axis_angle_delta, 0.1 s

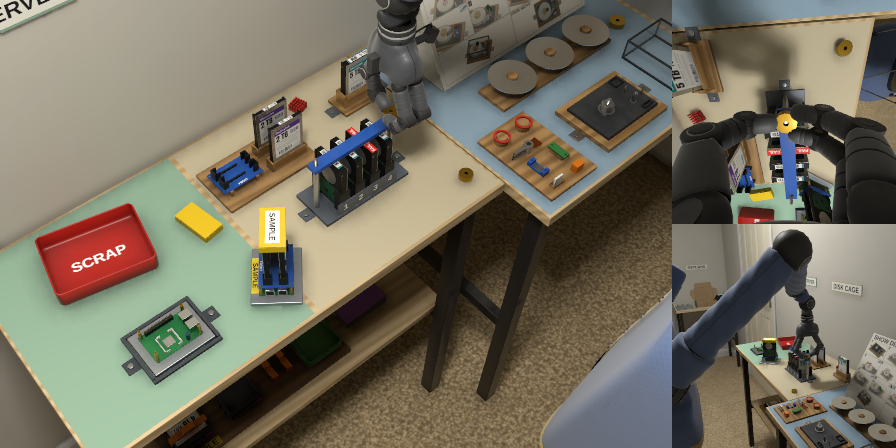R 698 49 124, 0 0 -100, -100 5 0, 13, tips 0 -19 158, 15 16 159, -15 16 159. Camera -95 732 1170, 50 -36 -79, -58 -81 0

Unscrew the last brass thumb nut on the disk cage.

position: 0.0 0.0 0.0; rotation: 0.00 0.00 1.00 25.5; gripper: 0.0; thumb: 0.0 1.0 -0.5; index: 0.0 -0.8 -0.3; middle: 0.0 -0.6 -0.3
